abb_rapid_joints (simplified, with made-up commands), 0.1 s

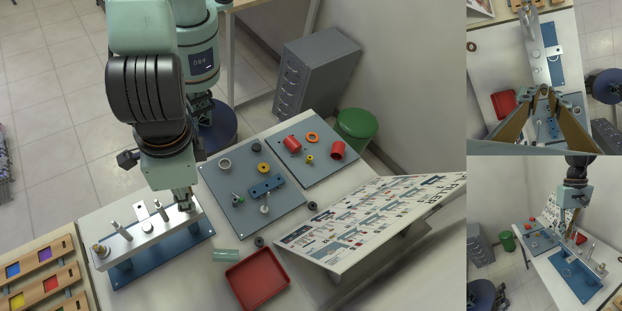R joints 25 43 81 0 56 85, 839 -372 183, 0 0 -100, -94 34 0, 24. Torso joints 153. Base. Camera 1126 -412 764, -48 28 -83, 51 86 0
MoveAbsJ [24.6,43.3,81.1,-0.3,55.8,85.4], v10, fine, tool0;
g_MoveTo 24.0;
Set_torso [153.3];
Set_base [0.0,0.0,0.0];

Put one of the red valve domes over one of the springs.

MoveAbsJ [24.6,43.2,81.0,-0.3,56.0,85.4], v10, fine, tool0;
g_MoveTo 59.1;
